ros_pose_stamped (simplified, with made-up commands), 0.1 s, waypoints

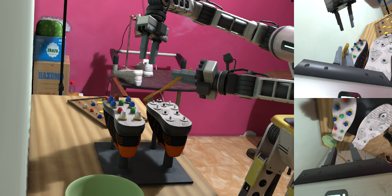R 605 -31 1136, 18 43 -88, -79 -47 -39, 40. L 544 91 1113, 76 -65 -6, -40 -38 -84, 8. Base. Camera 920 1096 1350, -27 -92 -28, -96 24 12
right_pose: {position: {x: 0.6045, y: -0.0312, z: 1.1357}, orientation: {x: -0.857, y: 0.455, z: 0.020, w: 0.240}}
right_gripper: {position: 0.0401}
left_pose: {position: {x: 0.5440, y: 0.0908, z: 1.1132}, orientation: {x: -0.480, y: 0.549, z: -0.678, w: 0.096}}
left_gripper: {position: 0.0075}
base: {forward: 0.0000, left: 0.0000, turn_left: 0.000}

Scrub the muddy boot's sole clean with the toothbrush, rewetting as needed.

right_pose: {position: {x: 0.6044, y: -0.0313, z: 1.1359}, orientation: {x: -0.857, y: 0.455, z: 0.020, w: 0.240}}
left_pose: {position: {x: 0.6060, y: 0.1494, z: 1.1000}, orientation: {x: -0.555, y: 0.467, z: -0.681, w: 0.102}}
left_gripper: {position: 0.0001}
base: {forward: 0.0002, left: 0.0000, turn_left: 0.000}
